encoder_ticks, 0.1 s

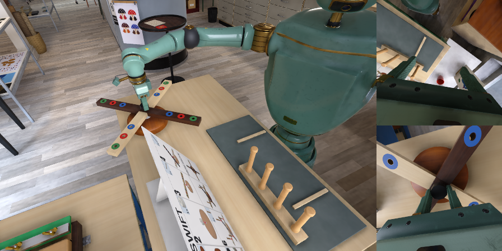R joints 106 53 -96 58 -121 109 -11, 595 -476 99, -1 0 -100, -33 -94 0, 36. L joints 147 65 -108 112 164 -131 95, 419 326 278, 0 0 -100, 0 100 0, 110. Torso joints 241. Base. Camera 918 186 625, -48 -55 -69, -72 69 -5
3255,2647,959,2703,668,3284,1928,36,3723,2784,814,3323,3910,558,3131,110,241,0,0,2048

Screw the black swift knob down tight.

3237,2638,989,2695,636,3292,2239,26,3721,2782,815,3320,3908,558,3130,110,241,0,0,2048
